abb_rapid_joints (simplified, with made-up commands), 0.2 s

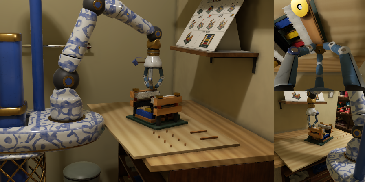R joints -8 15 6 102 -1 63 -46, 476 90 165, 0 0 -100, 50 86 0, 23, tips 0 -18 146, 18 9 146, -17 10 146. Torso joints 518. Base. Camera -7 -1385 445, 26 95 -20, 97 -26 3
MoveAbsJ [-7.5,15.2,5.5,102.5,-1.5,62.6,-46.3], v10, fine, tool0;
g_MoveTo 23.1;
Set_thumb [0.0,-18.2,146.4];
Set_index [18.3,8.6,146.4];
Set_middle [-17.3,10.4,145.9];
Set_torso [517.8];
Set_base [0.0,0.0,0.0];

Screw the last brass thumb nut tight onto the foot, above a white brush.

MoveAbsJ [-11.1,15.3,1.4,102.3,-0.3,62.5,-17.3], v100, fine, tool0;
g_MoveTo 8.3;
Set_thumb [0.0,-6.7,141.1];
Set_index [1.5,1.9,138.0];
Set_middle [-4.2,2.1,139.0];
Set_base [0.1,0.0,0.0];
